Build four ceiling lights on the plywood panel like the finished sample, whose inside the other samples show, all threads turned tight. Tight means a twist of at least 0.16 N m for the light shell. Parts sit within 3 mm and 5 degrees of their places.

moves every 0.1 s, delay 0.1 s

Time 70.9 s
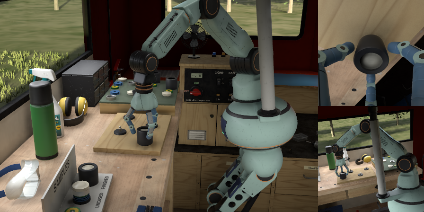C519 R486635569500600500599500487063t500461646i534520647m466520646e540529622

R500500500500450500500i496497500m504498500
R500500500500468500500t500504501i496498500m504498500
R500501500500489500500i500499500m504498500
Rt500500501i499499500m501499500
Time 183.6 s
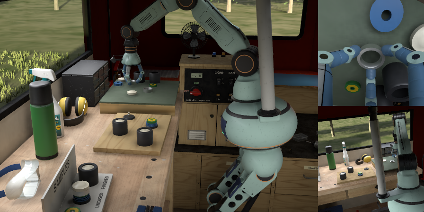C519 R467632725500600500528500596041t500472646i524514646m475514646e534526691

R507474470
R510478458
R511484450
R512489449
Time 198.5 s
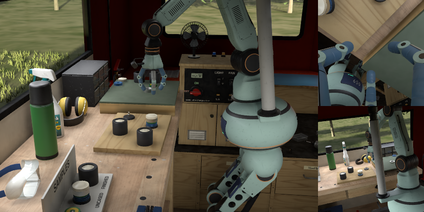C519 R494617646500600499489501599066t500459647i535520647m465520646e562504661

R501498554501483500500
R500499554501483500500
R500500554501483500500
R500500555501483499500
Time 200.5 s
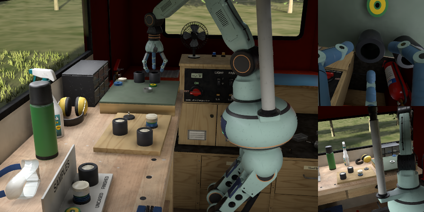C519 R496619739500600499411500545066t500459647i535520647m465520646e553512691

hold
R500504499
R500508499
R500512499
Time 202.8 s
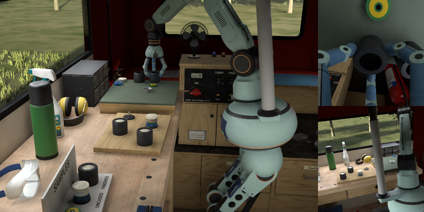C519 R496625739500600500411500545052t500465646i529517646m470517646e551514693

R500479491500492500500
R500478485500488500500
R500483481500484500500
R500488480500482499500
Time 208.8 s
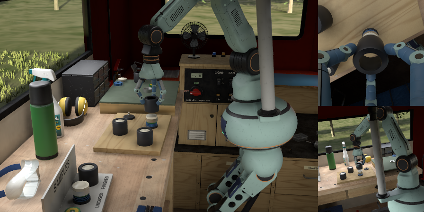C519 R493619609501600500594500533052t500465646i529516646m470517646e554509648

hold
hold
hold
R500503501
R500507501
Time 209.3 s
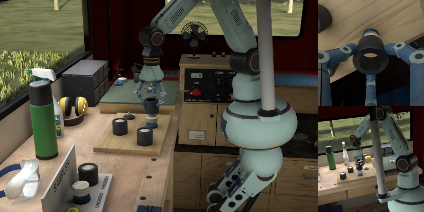C519 R493620609500600500594500533052t500465646i529516646m470517646e554509648

R499509500
R500509500
R500510500
R500512500
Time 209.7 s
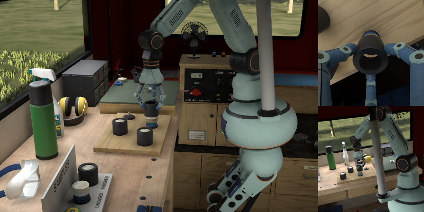C519 R493624609500600500594500533052t500465646i529516646m470517646e552510647

R500515500
R500516500
R500515500
R500514500
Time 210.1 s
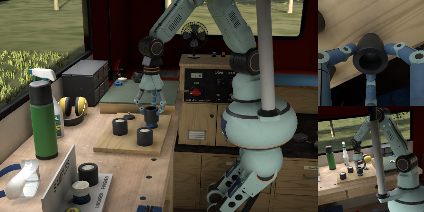C519 R493630609500600500594500533052t500465646i529516646m470517646e549512645

R500510500
R500506500
hold
hold
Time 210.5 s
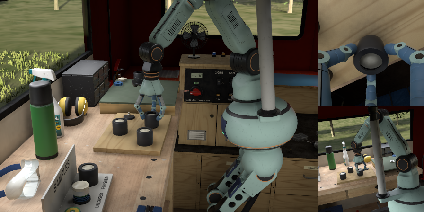C519 R493634609500600500594500533052t500466646i529517646m471518646e547514644

R500502500500523500500
R500502500500546500500
R500501500500554500500
R499501500500555500500
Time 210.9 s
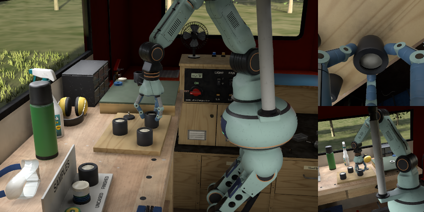C519 R493634609500600500600500500052t500466646i529516646m471518646e547514644

R499501500500555500500i485491495m513490495
R500501500500555500500
R500501500500555500500
R499501500500556500500
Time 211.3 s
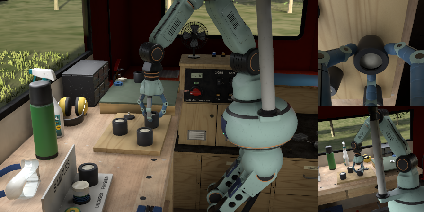C519 R493634609500600500568500427052t500466646i529517646m471518646e547514644

R499501500500556500500
R499501500500555500500
R499501500500555500500
R499501500500555500500
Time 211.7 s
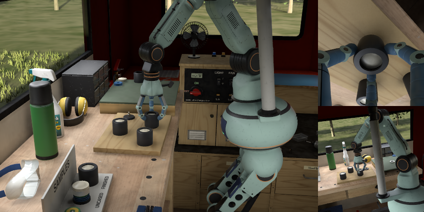C519 R493634609500600500492500400052t500466646i529516646m471518646e547514644

R500501500500556500500
R500501501500556501500i484492495
R500501501500555501500
R500501500500554500500
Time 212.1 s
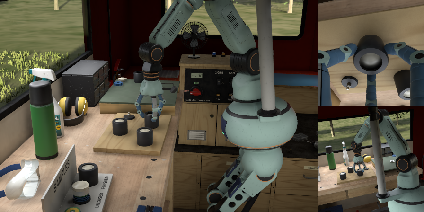C519 R493634609500600500420500439052t500466646i530516646m471518646e547514644

R499501501500555500500
R500501501500554500500
R500500500500554501500
R500500500500555501500
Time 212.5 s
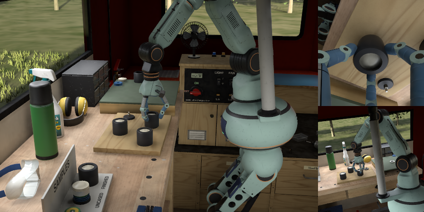C519 R493635609500600500401500517052t500466646i529517646m471517646e547514644

R500501501500556500500
R500500501500554500500
R500500500500554500500
R500500500500555500500
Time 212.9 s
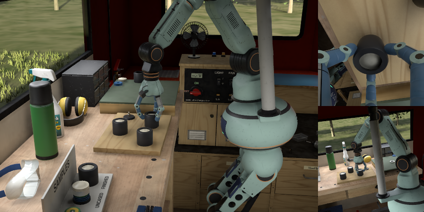C519 R493635609500600500446500584052t500465646i529517646m471517646e547514644

R500500500500555500500
R500500500501554501500
R500500500501554501500
R500500500500551500500t500509498i489493497m510493497
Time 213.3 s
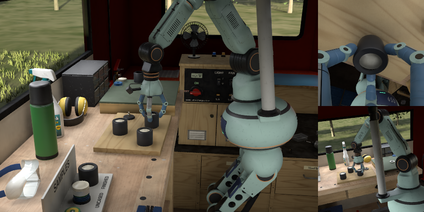C519 R493635609500600500516500599052t500466646i529517646m470517646e547514644

R500500500500532500500t500503499i496498499m503497499
R500500500500511500500t500499500i501500500m499500500
Rt500497500i503501500m498501500
Rt500496500i503502500m497502500
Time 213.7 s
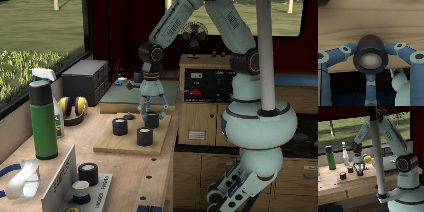C519 R493635609500600500568500573054t500465646i530517647m469518646e547514644

hold
Ri503502500
hold
R500500500500496500500m499500500
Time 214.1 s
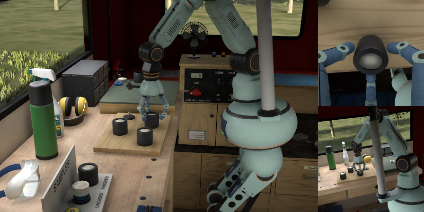C519 R493635609500600500568500573062t500461646i533519647m467519646e547514644

R500500500500477500500
R500500500500456500500
R500500500500447500500m499501500
R500500500500445499500
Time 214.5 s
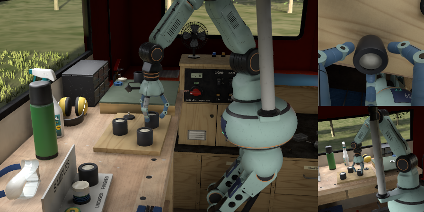C519 R493635609500600500530500595063t500461646i534520647m466519646e547514644

R500500500500445499500
R500500500500446500500
R500500500500445500500
R500500500500444500500
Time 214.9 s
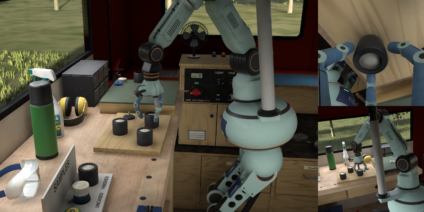C519 R493635609500600500450500586064t500461646i534520647m465520646e547514644

R500501500500446499500
R500500500500445499500
R500500500500445500500
R500500500500445500500
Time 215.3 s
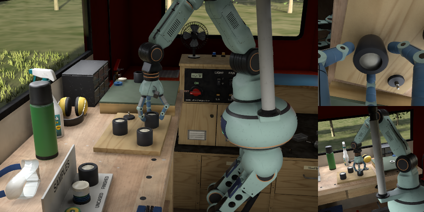C519 R493635609500600500402500521064t500461646i534520647m465520646e547514644

R500500500500445500500
R500500500500446499500
R500500500500445499500
R500500500500446500500
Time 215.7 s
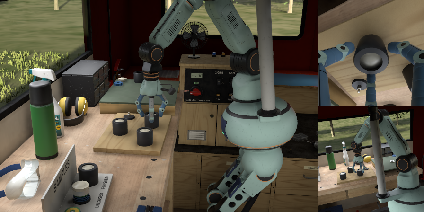C519 R493635609500600500419500441064t500461646i534520647m465520646e547514644

R500500500500446500500
R500500500500445500500
R500500500500445500500
R500500500500445500500
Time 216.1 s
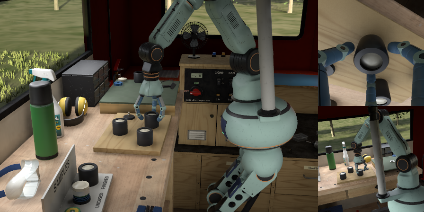C519 R493635609500600500488500401064t500461646i534520647m465520646e547514644

R500500500500445500500
R500500500501445500500
R500500500501446500500
R500500500500446499500
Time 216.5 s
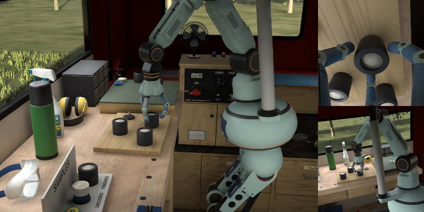C519 R493635609500600500566500425064t500461646i534520647m465520646e547514644

R500500500500446499500
R500500500500445500500t500504500i496497500m504498500
R500500500500444500500
R500500500500449500500t500504500i496497500m504498500
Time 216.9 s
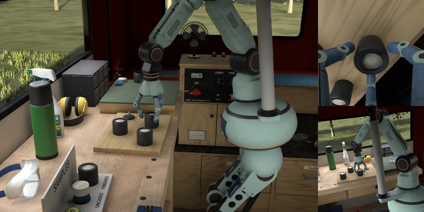C519 R493635609500600500600500498060t500462646i533519647m467519646e547514644

R500501499500468500500t500504500i496498500m504498500
Rt500504500i496498500m499500500
Rt500502500i497498499m502499500
R500501500500500500500t500506498i491494497m508495498
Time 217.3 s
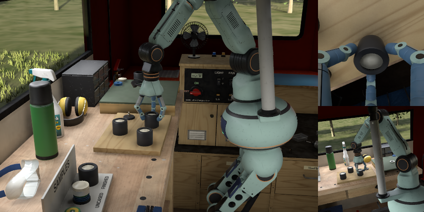C519 R493635609500600500593500536055t500465647i530518647m469518646e547514644

Rt500511496i485491494m515491495
Rt500512496i484490494m516491495
R500500500500504500500m515492495
R500500499500523500500t500511497
R500500499500544500500
R500500500500553500500m513491495
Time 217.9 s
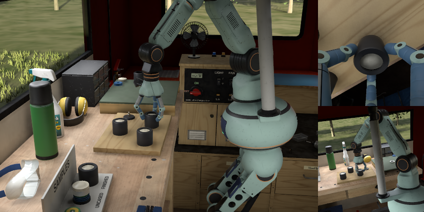C519 R493635609500600500599500513052t500466646i530516646m471518646e547514644

R500500500500555501500
R500500500500556501500
R500500499500555500500
R500500499500555500500
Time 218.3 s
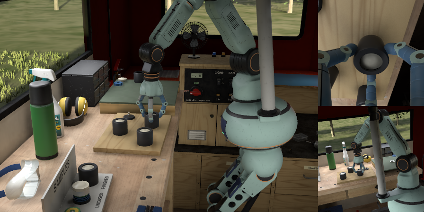C519 R493635609500600500583500444052t500466646i530516646m471518646e547514644

R500500500500554500500
R500500500500555501500i484493495
R500500500500554501500
R500500500499555500500
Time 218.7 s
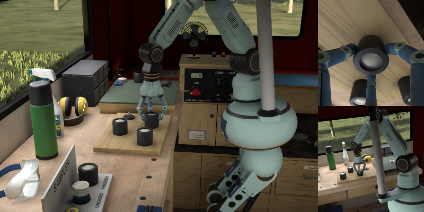C519 R493635609500600500504500400052t500466646i530516646m471517646e547514644

R500500500499556500500
R500499499500555500500
R500499499500555500500
R500500500500555501500
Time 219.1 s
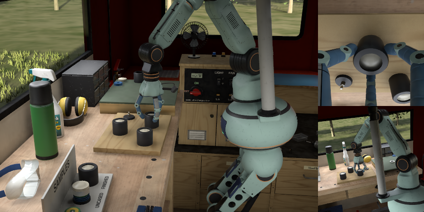C519 R493635609501600500429500430052t500466646i529516646m470517646e547514644

R500499500500556501500
R500499500500555500500
R499499500500555500500
R500499500500555500500
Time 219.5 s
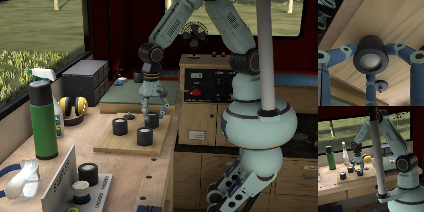C519 R493635609501600500400501505052t500466646i529517646m470517646e547514644

R500499500500555501500
R500499500501555501500
R500499500500554500500
R500499500500555500500
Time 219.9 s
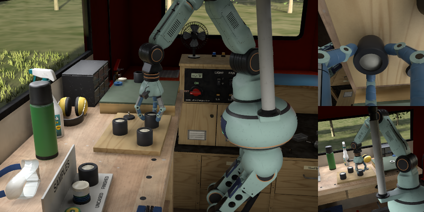C519 R493635609500600500437500578052t500466646i529517646m470517646e547514644

R500499500500555500500
R500499500500555500500
R500499500501555500500
R500499500501555500500
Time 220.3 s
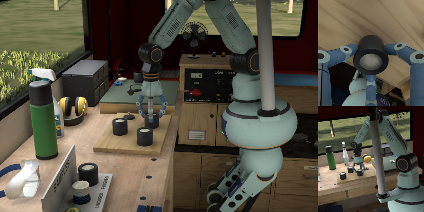C519 R493635609500600499515500599052t500466646i529517646m470517646e547514644

R501499500500552501500t500509498i489493497m511493497
R501499500500531501500t500503499i496498499m504498499
R500499499500511500500t500499500i501501500m499500500
Rt500497500i502502500m497501500
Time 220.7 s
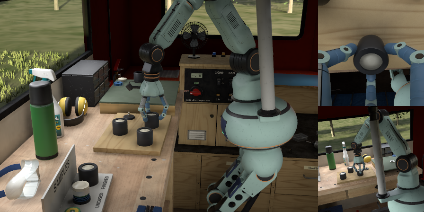C519 R493635609500600500568500574054t500466646i530517647m470518646e547514644

R500499500t500496500i503502500m496501500
Rm497501500
Rm499501500
Rt500498500i501501500
R500500500500496500500i501501500
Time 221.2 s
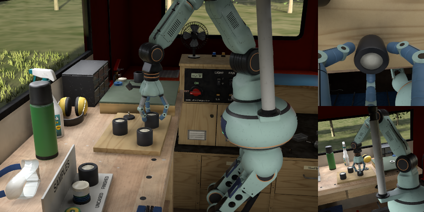C519 R493635609500600500568500573061t500462646i533519647m466519646e547514644

R500500500500477500500m499500500
R500500500500456499500
R500500500500447499500
R500501500500445500500
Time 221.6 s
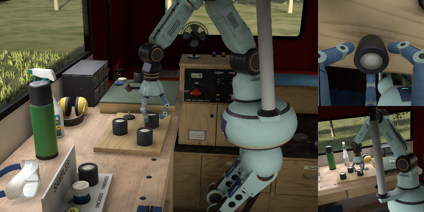C519 R493635609500600500540500592063t500460646i534520647m466520646e547514644

R500500500500446500500
R500500500500445500500
R500500500500445500500
R500500500500445500500
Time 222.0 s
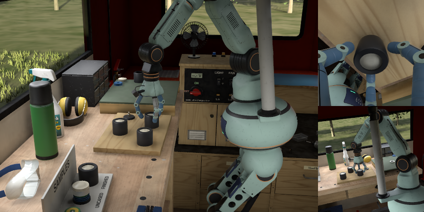C519 R493635609500600500459500591064t500460646i534520647m466519646e547514644

R500500500500445499500
R500500500500445499500
R500500500500445500500
R500500500500445500500
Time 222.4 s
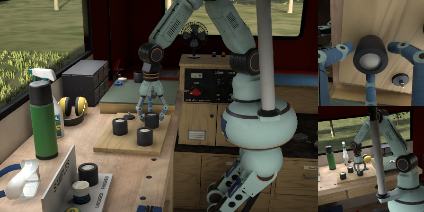C519 R493635609500600500409500541064t500460646i534520647m466519646e547514644

R500500500500445500500
R500500500500446499500
R500500500500445499500
R500500500500444500500
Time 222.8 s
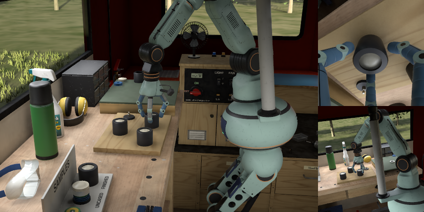C519 R493635609500600500413500451064t500460646i534520647m465519646e547514644

R500500500500445500500
R500500500500445500500
R500500500500446500500
R500500500500445500500
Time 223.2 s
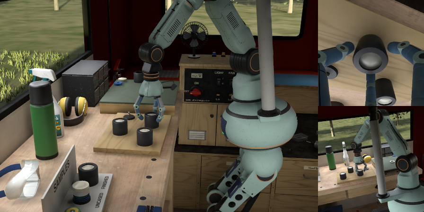C519 R493635609500600500478500402064t500460646i534520647m465519646e547514644

R500500500500446500500
R500500500500445500500
R500500500501445500500
R500500500501446500500
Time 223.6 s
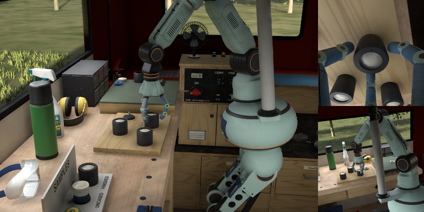C519 R493635609500600499558499419064t500460646i534520647m465519646e547514644

R500500500500445500500
R500500500500445499500t500505500i496497500m504498500
R500500500500445499500
R500500500500449500500t500505500i496497500m504498500
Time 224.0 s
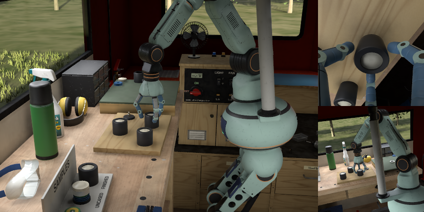C519 R493635609500600500599500488062t500461646i533520647m466519646e547514644

R500501500500469500500t500505500i499500500m504498500
R500502500500489500500t500505500i500499500m504498500
Rt500502500i496497499
Rt500506498i489493497m509495498
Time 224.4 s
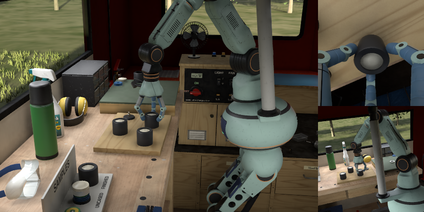C519 R493635609500600500593500536055t500466647i532519647m469517647e546515644

Rt500511496i483490494m515492495
Ri483490494m516492494
R500501500500504500500
R500500500500523500500
R500500500500544500500
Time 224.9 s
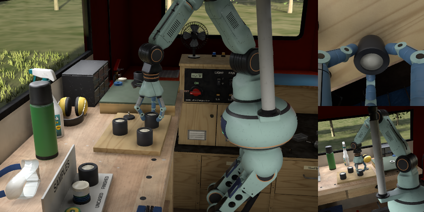C519 R493635609500600500594500534052t500467646i530517646m471517646e546515644

R500500500500553500500i484492495m514492495
R500500500500555501500
R500500500500555501500
R501500500500555500500
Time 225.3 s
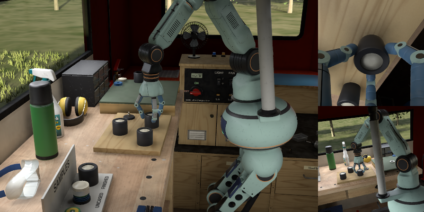C519 R493635609500600500593500462052t500467646i530517646m471517646e547514644

R500500500500555500500
R500500500500555500500
R500500500500555500500
R500500499500555500500
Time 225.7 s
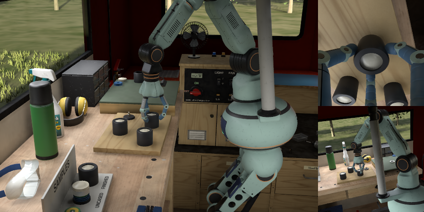C519 R493635609500600500534500406052t500466646i530517646m470516646e547514644

R500500499500554501500
R500500499500555501500t500512496i484493494
R500500499500555500500
R500500500500554500500
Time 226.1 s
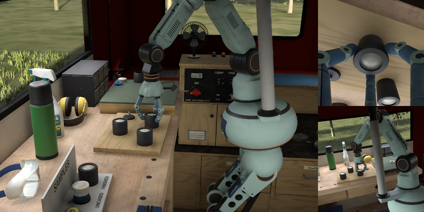C519 R493635609500600500453500412052t500466646i530517646m470516646e547514644

R500500500500555501500
R500499499500555501500
R500499499500555500500
R499500500500555500500
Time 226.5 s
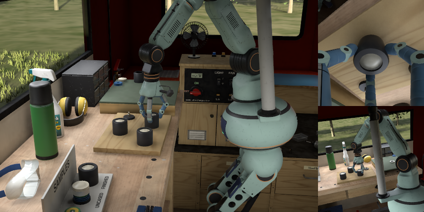C519 R493636609500600500403500475052t500467646i529517646m470516646e547514644

R499499500500555501500
R500499500500555501500i485493496m516494495
R500499500500555501500
R499499500500555500500
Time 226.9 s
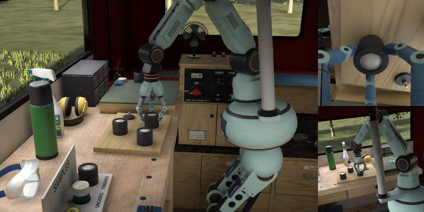C519 R493636609500600500411500546052t500467646i529517646m470516646e546515644

R499499500500555500500
R500499500500554501500
R500499500500555501500
R500499500500555500500
